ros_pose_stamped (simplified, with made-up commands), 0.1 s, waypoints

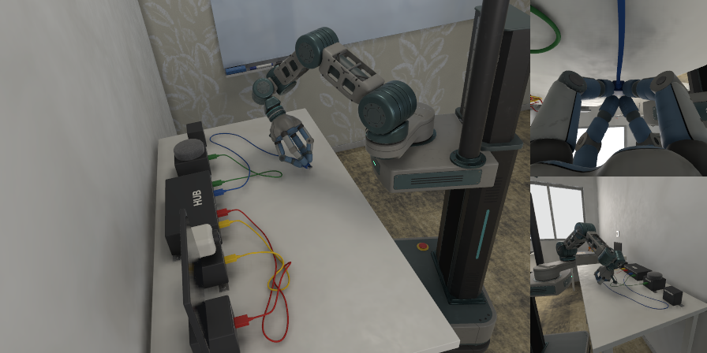R 386 36 55, -46 56 -69, -85 -6 51, 13, tips 0 -19 155, 19 0 155, 0 13 158, -12 0 158. Base. Camera 343 1134 778, 13 -81 -57, -99 -6 -13
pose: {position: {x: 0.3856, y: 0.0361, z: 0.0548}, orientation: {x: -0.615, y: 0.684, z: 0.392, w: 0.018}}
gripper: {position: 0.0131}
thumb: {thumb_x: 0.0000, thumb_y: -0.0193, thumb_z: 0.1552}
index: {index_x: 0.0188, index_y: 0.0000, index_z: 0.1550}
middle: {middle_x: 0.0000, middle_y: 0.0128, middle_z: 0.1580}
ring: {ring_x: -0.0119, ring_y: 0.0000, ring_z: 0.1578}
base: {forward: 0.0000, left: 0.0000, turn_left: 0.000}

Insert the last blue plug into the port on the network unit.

pose: {position: {x: 0.4281, y: -0.0012, z: 0.1048}, orientation: {x: -0.521, y: 0.759, z: 0.385, w: 0.068}}
gripper: {position: 0.0000}
thumb: {thumb_x: 0.0000, thumb_y: 0.0127, thumb_z: 0.1345}
index: {index_x: -0.0288, index_y: 0.0000, index_z: 0.1101}
middle: {middle_x: 0.0000, middle_y: 0.0120, middle_z: 0.1576}
ring: {ring_x: -0.0114, ring_y: 0.0000, ring_z: 0.1575}
